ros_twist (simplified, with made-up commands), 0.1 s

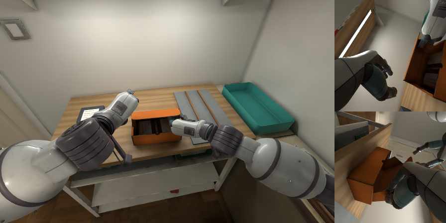R 692 -152 130, 96 -3 -28, 5 100 8, 0, tips 22 40 153, 30 57 153, 6 60 154. L 658 64 234, 71 19 -68, -62 63 -47, 40, tips 22 -27 153, 30 -88 154, 6 -88 154. Base. Head -11 42. Camera 225 -16 596, 73 -14 -67, -19 -98 0

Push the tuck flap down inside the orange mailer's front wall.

right_twist: {linear: {x: 0.000, y: 0.000, z: 0.000}, angular: {x: 0.00, y: 0.00, z: 0.00}}
right_gripper: {position: 0.000}
right_thumb: {thumb_x: 0.000, thumb_y: 0.000, thumb_z: 0.000}
right_index: {index_x: 0.000, index_y: 0.000, index_z: 0.000}
right_middle: {middle_x: 0.000, middle_y: 0.000, middle_z: 0.000}
left_twist: {linear: {x: 0.034, y: -0.087, z: 0.038}, angular: {x: -0.52, y: 0.33, z: 0.43}}
left_gripper: {position: 0.040}
left_thumb: {thumb_x: 0.000, thumb_y: 0.000, thumb_z: 0.000}
left_index: {index_x: 0.000, index_y: 0.000, index_z: 0.000}
left_middle: {middle_x: 0.000, middle_y: 0.000, middle_z: 0.000}
cmd_vel: {linear: {x: 0.000, y: 0.000}, angular: {z: 0.00}}
head: {pan: 0.00, tilt: 0.00}
